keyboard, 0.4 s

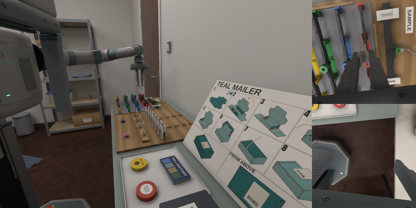R -166 75 188, 0 100 0, 6 0 -100, 128. L -129 190 1162, 0 100 -1, 95 0 30, 19. Base. Camera 352, -1 29 96, 100 3 0

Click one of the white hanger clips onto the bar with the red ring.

L> a10 f18 w49 x19
